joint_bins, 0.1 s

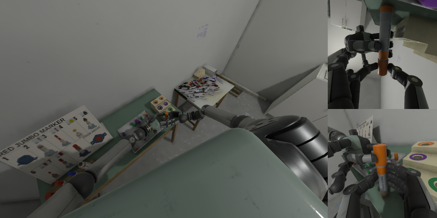R joints 14 43 -38 56 -48 52 101, 487 -245 67, 39 91 -17, 89 -42 -16, 15, tips 0 -17 143, 23 16 146, 0 16 146, -23 16 146. L joints 29 8 -74 62 -5 24 -54, 495 -230 115, 28 -96 -9, 95 29 -15, 17, tips 0 19 144, 23 -78 145, 0 -16 146, -23 -78 145. Torso joints 890. Base. Camera 119 -34 806, 52 -25 -82, -43 -90 0

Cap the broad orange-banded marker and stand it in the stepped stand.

128 128 128 128 128 128 128 1 128 128 128 128 128 128 128 128 128 128 128 128 128 129 128 130 128 127 128 3 128 128 128 128 128 128 128 128 128 128 128 128 128 128 128 128
